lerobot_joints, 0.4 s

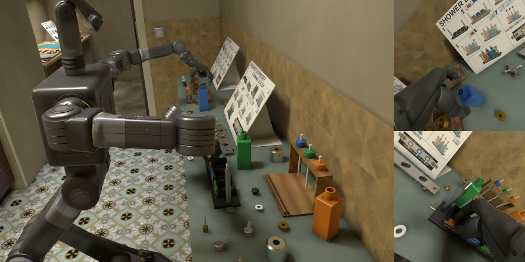R joints 91 16 -106 119 -141 88 -73, 407 20 877, 8 0 -100, 99 7 8, 0, tips 15 38 124, 23 54 125, 6 52 125, -10 43 56, -22 42 51. L joints 51 88 -43 71 101 -59 -23, 440 646 973, 0 0 -100, -100 3 0, 71, tips 15 -4 125, 23 -90 126, 6 -90 125, -10 -40 66, -21 -39 60. Torso joints 277. Base. Camera 315 -964 1470, 5 90 -43, 99 -8 -7
{"right_j1.pos": 90.6, "right_j2.pos": 15.5, "right_j3.pos": -106.1, "right_j4.pos": 119.1, "right_j5.pos": -140.9, "right_j6.pos": 87.5, "right_j7.pos": -73.1, "right_grip.pos": 0, "right_thumb_x.pos": 14.9, "right_thumb_y.pos": 37.9, "right_thumb_z.pos": 124.4, "right_index_x.pos": 23.1, "right_index_y.pos": 53.7, "right_index_z.pos": 124.7, "right_middle_x.pos": 6.0, "right_middle_y.pos": 52.0, "right_middle_z.pos": 125.1, "right_ring_x.pos": -10.4, "right_ring_y.pos": 42.9, "right_ring_z.pos": 55.7, "right_little_x.pos": -22.0, "right_little_y.pos": 41.7, "right_little_z.pos": 50.7, "left_j1.pos": 50.6, "left_j2.pos": 88.0, "left_j3.pos": -43.0, "left_j4.pos": 71.0, "left_j5.pos": 100.6, "left_j6.pos": -58.9, "left_j7.pos": -22.7, "left_grip.pos": 74, "left_thumb_x.pos": 15.2, "left_thumb_y.pos": -4.0, "left_thumb_z.pos": 124.8, "left_index_x.pos": 23.3, "left_index_y.pos": -89.8, "left_index_z.pos": 125.7, "left_middle_x.pos": 6.2, "left_middle_y.pos": -90.2, "left_middle_z.pos": 125.1, "left_ring_x.pos": -10.1, "left_ring_y.pos": -40.0, "left_ring_z.pos": 66.4, "left_little_x.pos": -21.5, "left_little_y.pos": -38.8, "left_little_z.pos": 60.1, "t1.pos": 277.3, "forward.pos": 0.0, "left.pos": 0.0, "turn_left.pos": 0.0}

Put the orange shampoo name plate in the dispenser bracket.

{"right_j1.pos": 90.6, "right_j2.pos": 15.5, "right_j3.pos": -106.1, "right_j4.pos": 119.1, "right_j5.pos": -140.9, "right_j6.pos": 87.6, "right_j7.pos": -73.1, "right_grip.pos": 6, "right_thumb_x.pos": 14.9, "right_thumb_y.pos": 34.6, "right_thumb_z.pos": 124.6, "right_index_x.pos": 23.3, "right_index_y.pos": 57.0, "right_index_z.pos": 124.7, "right_middle_x.pos": 5.9, "right_middle_y.pos": 55.2, "right_middle_z.pos": 125.5, "right_ring_x.pos": -10.6, "right_ring_y.pos": 43.1, "right_ring_z.pos": 55.6, "right_little_x.pos": -21.5, "right_little_y.pos": 41.7, "right_little_z.pos": 50.6, "left_j1.pos": 50.6, "left_j2.pos": 88.0, "left_j3.pos": -43.0, "left_j4.pos": 71.0, "left_j5.pos": 100.6, "left_j6.pos": -58.9, "left_j7.pos": -22.6, "left_grip.pos": 74, "left_thumb_x.pos": 15.3, "left_thumb_y.pos": -3.6, "left_thumb_z.pos": 124.8, "left_index_x.pos": 23.3, "left_index_y.pos": -90.0, "left_index_z.pos": 125.7, "left_middle_x.pos": 6.1, "left_middle_y.pos": -90.4, "left_middle_z.pos": 125.4, "left_ring_x.pos": -10.1, "left_ring_y.pos": -40.0, "left_ring_z.pos": 66.4, "left_little_x.pos": -21.4, "left_little_y.pos": -38.8, "left_little_z.pos": 59.6, "t1.pos": 277.2, "forward.pos": 0.0, "left.pos": 0.1, "turn_left.pos": 0.0}
